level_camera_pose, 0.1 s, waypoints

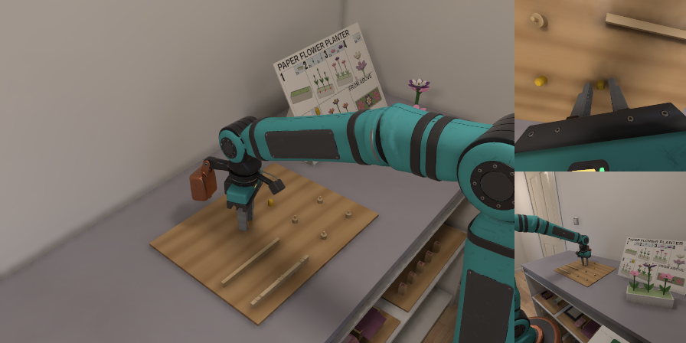R -37 791 913, 0 100 0, -33 0 -94, 29. Camera 819, -1 58 81, 100 1 0
R491698478500600500467500406029

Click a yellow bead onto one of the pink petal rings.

R491698478500600500468500405000
